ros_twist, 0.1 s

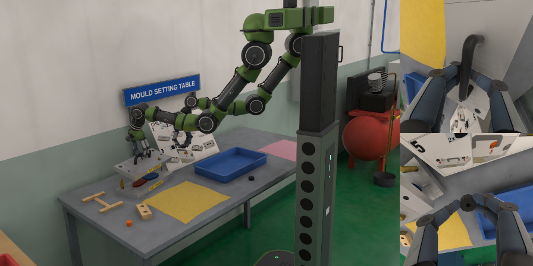R 571 178 158, 0 0 -100, -34 -94 0, 21, tips 0 -18 145, 12 19 146, -12 21 146. L 628 422 164, -27 -2 -96, 96 10 -27, 0, tips 0 4 143, 12 0 145, -12 -2 144. Base. Camera -693 1682 833, 58 -76 -30, -81 -59 -5

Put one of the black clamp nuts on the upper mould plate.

right_twist: {linear: {x: 0.002, y: 0.003, z: -0.002}, angular: {x: 0.00, y: 0.00, z: 0.00}}
right_gripper: {position: 0.006}
right_thumb: {thumb_x: 0.000, thumb_y: 0.000, thumb_z: 0.000}
right_index: {index_x: 0.000, index_y: 0.000, index_z: 0.000}
right_middle: {middle_x: 0.000, middle_y: 0.000, middle_z: 0.000}
left_twist: {linear: {x: 0.001, y: 0.001, z: -0.044}, angular: {x: 0.00, y: 0.00, z: 0.00}}
left_gripper: {position: 0.000}
left_thumb: {thumb_x: 0.000, thumb_y: 0.000, thumb_z: 0.000}
left_index: {index_x: 0.000, index_y: 0.000, index_z: 0.000}
left_middle: {middle_x: 0.000, middle_y: 0.000, middle_z: 0.000}
cmd_vel: {linear: {x: 0.000, y: 0.000}, angular: {z: 0.00}}
